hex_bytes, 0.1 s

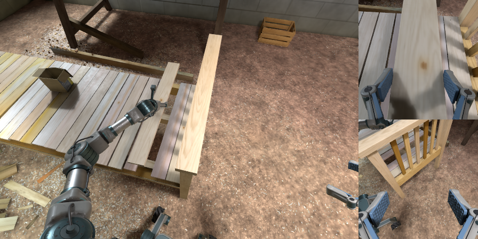R 407 443 109, -46 60 65, 82 1 57, 96. L -123 781 615, 17 69 71, 97 -1 -23, 83. Base. Head 26 57. Camera 1425, 0 84 54, 100 0 0

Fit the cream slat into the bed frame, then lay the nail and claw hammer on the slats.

7A67FE8458008008000007AD8038498008008003D7800800800800800
